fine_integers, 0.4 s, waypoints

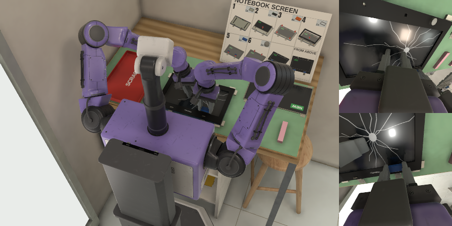R 353 -62 54, 0 0 -100, -1 -100 0, 35. L 423 17 36, 0 -33 -94, -1 -94 33, 29. Base. Camera -566 -350 1228, 56 28 -78, 38 -92 -6
35295,-6235,5415,31401,-225,39,3550,42264,1665,3570,28001,-163,93,2910,0,0,0

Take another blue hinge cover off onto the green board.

46083,-6410,5401,31399,-240,13,2547,42164,1647,2626,27965,-154,-68,3006,7,0,-4
